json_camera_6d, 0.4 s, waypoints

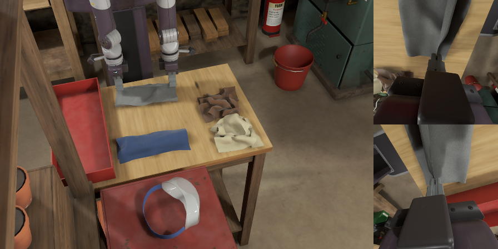R -271 -151 1560, 4 72 69, 14 68 -72, 2. L -58 -169 1573, 5 73 68, -10 -67 73, 3. Base. Camera 1874, -3 -68 -74
{"right": {"position": [-0.271, -0.151, 1.560], "rotation": [0.989, -0.129, 0.077, 0.144, 0.677, -0.722], "gripper": 0.002}, "left": {"position": [-0.058, -0.169, 1.573], "rotation": [-0.994, 0.104, -0.046, -0.104, -0.673, 0.732], "gripper": 0.003}, "base": [0.000, 0.000, 0.000]}

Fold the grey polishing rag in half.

{"right": {"position": [-0.269, -0.152, 1.530], "rotation": [0.989, -0.126, 0.081, 0.147, 0.720, -0.678], "gripper": 0.003}, "left": {"position": [-0.056, -0.169, 1.542], "rotation": [-0.994, 0.095, -0.055, -0.106, -0.716, 0.690], "gripper": 0.003}, "base": [0.000, 0.000, 0.000]}
